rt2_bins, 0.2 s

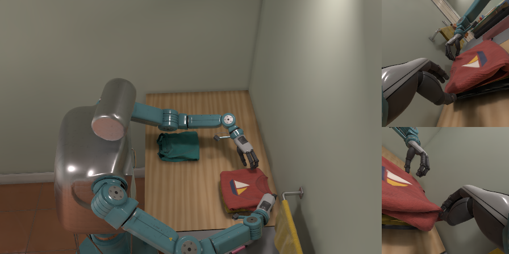R 702 -138 856, 39 42 -82, 55 61 57, 0, tips 16 42 122, 21 57 124, 5 57 123. L 670 74 858, 21 -44 -87, -37 79 -49, 42, tips 15 -18 124, 21 -75 125, 4 -75 125. Base. Camera 232 -998 2220, 11 70 -71, 99 -14 2

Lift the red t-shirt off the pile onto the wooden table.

0 128 128 128 128 128 128 255 128 128 128 128 128 128 128 128 128 127 124 127 134 132 126 147 128 126 128 128 130 128 128 128 128 128 128 128
